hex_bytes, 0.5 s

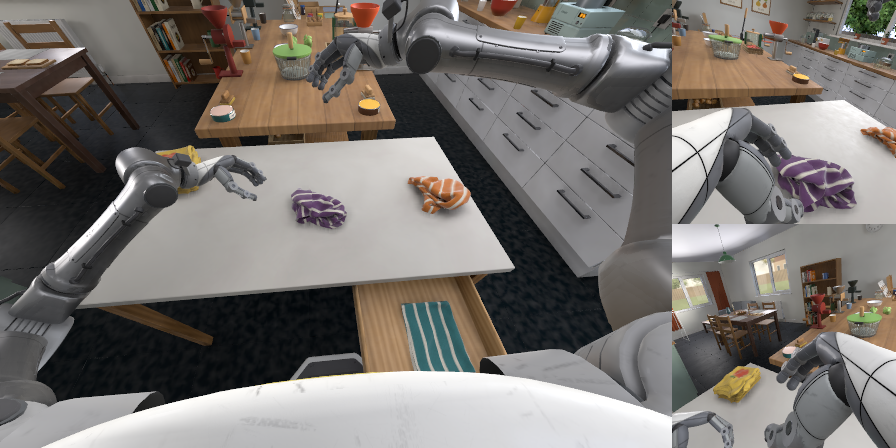R -34 214 543, -70 68 -22, -44 -15 89, 50, tips 13 18 134, 25 84 136, 7 84 135, -11 84 131. L -218 428 448, 70 71 -6, -8 0 -100, 49, tips 13 -18 134, 25 -83 136, 6 -84 135, -11 -84 131. Base. Camera 1415, 0 80 60, 100 0 0

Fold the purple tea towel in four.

4CD829AE08E95BF54B84B8008008008008008008008008008008008007FD8017FD800800800867800800800800800800800800800800800800800800800
